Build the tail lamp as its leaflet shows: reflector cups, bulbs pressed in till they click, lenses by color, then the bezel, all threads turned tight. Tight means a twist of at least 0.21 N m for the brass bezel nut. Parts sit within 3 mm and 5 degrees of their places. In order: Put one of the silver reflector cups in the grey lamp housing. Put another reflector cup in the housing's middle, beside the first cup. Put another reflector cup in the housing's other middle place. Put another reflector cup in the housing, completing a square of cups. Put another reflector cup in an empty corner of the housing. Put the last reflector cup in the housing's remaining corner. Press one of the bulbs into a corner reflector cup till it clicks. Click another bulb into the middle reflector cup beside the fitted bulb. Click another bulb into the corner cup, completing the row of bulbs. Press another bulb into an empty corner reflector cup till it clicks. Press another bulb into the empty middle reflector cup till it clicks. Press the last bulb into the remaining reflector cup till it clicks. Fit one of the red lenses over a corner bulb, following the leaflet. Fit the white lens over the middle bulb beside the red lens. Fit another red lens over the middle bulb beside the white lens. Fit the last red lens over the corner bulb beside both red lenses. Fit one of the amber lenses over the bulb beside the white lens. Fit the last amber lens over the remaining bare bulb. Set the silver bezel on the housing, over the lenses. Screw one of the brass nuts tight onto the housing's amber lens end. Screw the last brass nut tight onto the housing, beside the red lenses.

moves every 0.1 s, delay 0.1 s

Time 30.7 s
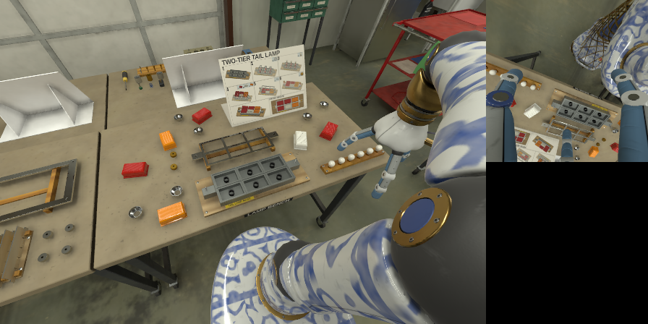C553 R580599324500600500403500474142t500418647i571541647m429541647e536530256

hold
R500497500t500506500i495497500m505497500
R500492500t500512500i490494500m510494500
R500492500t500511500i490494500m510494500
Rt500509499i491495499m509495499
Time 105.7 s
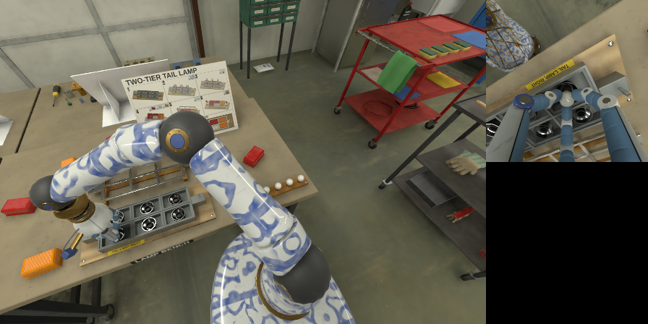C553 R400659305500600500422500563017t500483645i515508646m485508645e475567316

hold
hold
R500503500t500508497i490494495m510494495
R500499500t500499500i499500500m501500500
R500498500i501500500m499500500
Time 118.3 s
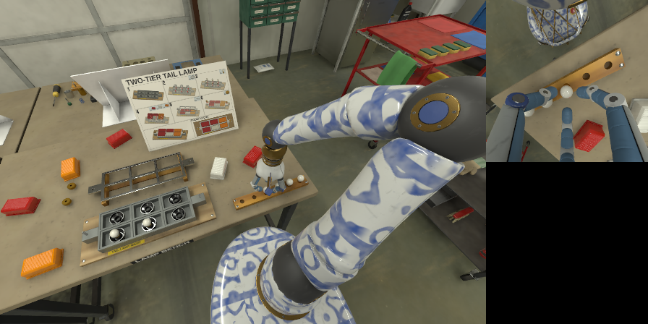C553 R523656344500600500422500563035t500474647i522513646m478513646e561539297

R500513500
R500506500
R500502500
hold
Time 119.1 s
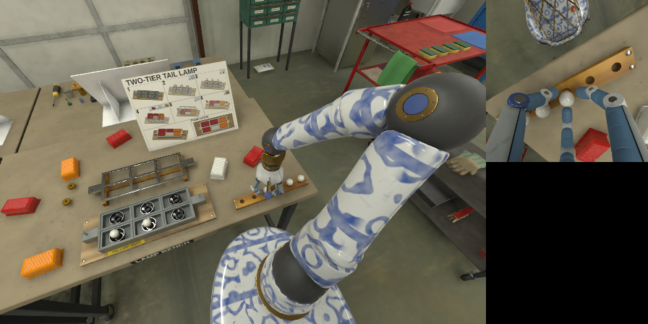C553 R523662344500600500422500563030t500478647i520512647m480512647e561541301

Rt500502500i499499500m501499500
Rt500503500
Rt500507498i492496497m507496497
Rt500512494i484491491m517490491
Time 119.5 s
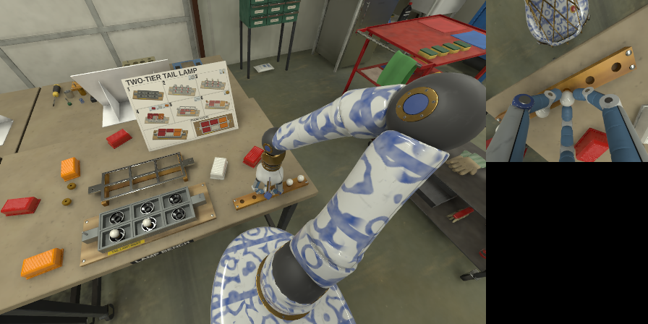C553 R523662344500600500422500563022t500482647i517510646m483510646e560541301

Rt500510494i486492492m516491491
Rt500509495m515492492
hold
Ri486493493m515492492
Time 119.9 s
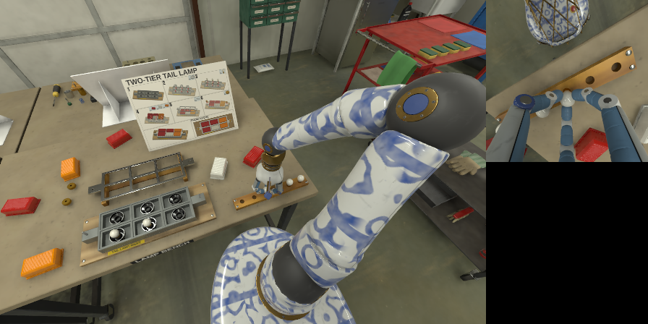C553 R523662344500600500422500563018t500484645i515508645m484509646e560541301

Rt500510495m516492491
R500498500t500511495i485492492
R500487500m517491491
R499475500i484492491m517491490e499491480
R490462497t500512494i483491490m518491489e495488473
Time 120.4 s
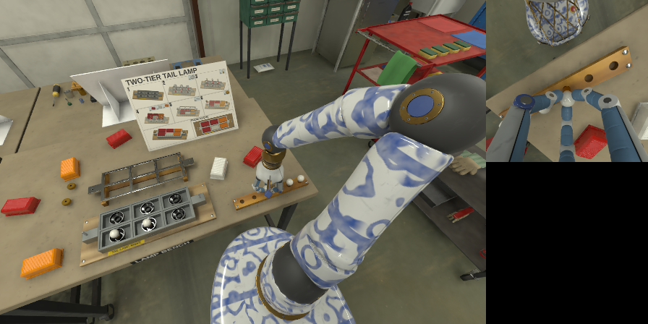C553 R523658344500600500422500563017t500484645i515508645m485509646e560540299

R479457494500500500500t500514493i481490489m520490488e489487472
R459466488e479488483
R442481483e470491499
R434493481e464493509
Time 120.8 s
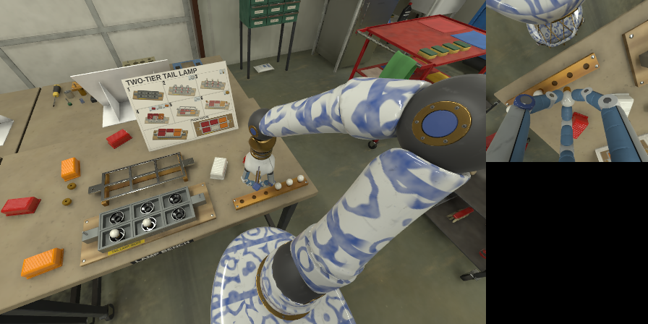C553 R510644341500600501422500563017t500485645i515508645m485509645e555535289

R432498480e462495514
R430499479e464499520
R431500479e468505526
R433501481e470509531
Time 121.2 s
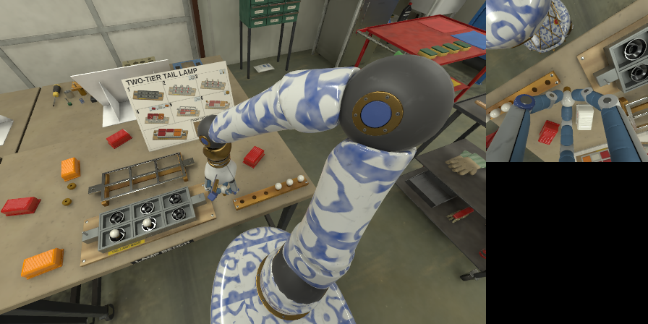C553 R482643333501600500422501563017t500485645i515508645m485509645e539533294

R436502481e468512533
R441505483e467514531
R450510485e467516527
R462517488
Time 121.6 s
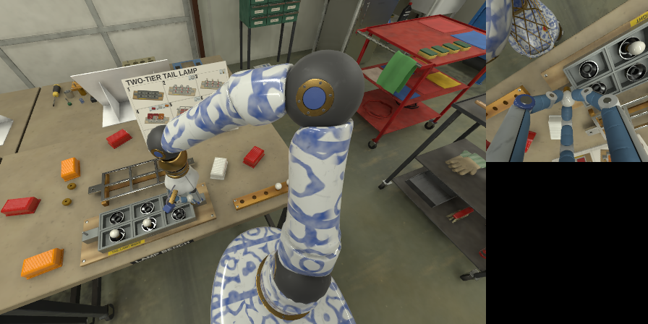C553 R457644326501600500422501563017t500485645i515508645m485509645e526538307

R473521492
R483520495
R489517497i481491489m521490488
R495510498
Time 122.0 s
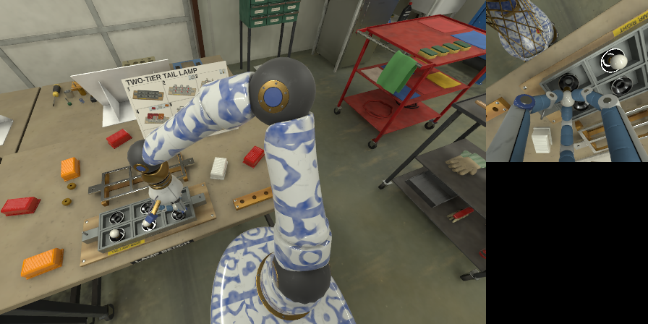C553 R447652323501600500422501563017t500485645i515508645m485509645e515544315

hold
hold
R501499500
hold
